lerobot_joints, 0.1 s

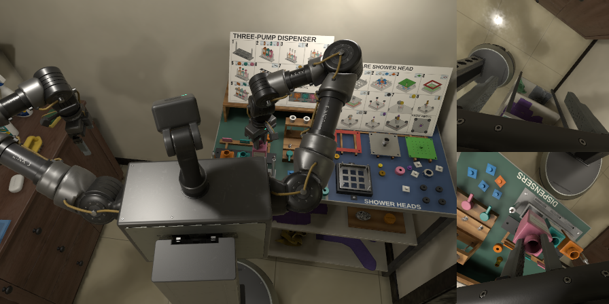R joints 118 27 -114 133 -66 11 153, 401 -186 1067, 0 0 -100, -64 77 0, 26. L joints 149 60 -132 127 -84 28 -113, 380 420 1167, 0 0 -100, 99 16 0, 110. Torso joints 798. Base. Camera -353 -112 2057, 59 4 -81, -1 -100 -6
{"right_j1.pos": 118.2, "right_j2.pos": 27.2, "right_j3.pos": -113.7, "right_j4.pos": 132.9, "right_j5.pos": -65.6, "right_j6.pos": 11.5, "right_j7.pos": 153.2, "right_grip.pos": 24, "left_j1.pos": 149.0, "left_j2.pos": 60.2, "left_j3.pos": -132.0, "left_j4.pos": 127.5, "left_j5.pos": -83.9, "left_j6.pos": 27.6, "left_j7.pos": -112.6, "left_grip.pos": 100, "t1.pos": 798.0, "forward.pos": 0.0, "left.pos": 0.0, "turn_left.pos": 0.0}

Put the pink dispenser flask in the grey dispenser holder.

{"right_j1.pos": 113.7, "right_j2.pos": 27.1, "right_j3.pos": -113.9, "right_j4.pos": 133.1, "right_j5.pos": -66.3, "right_j6.pos": 6.9, "right_j7.pos": 153.2, "right_grip.pos": 21, "left_j1.pos": 149.1, "left_j2.pos": 60.3, "left_j3.pos": -132.0, "left_j4.pos": 127.7, "left_j5.pos": -84.0, "left_j6.pos": 27.6, "left_j7.pos": -112.5, "left_grip.pos": 100, "t1.pos": 798.0, "forward.pos": -0.1, "left.pos": 0.0, "turn_left.pos": 0.0}
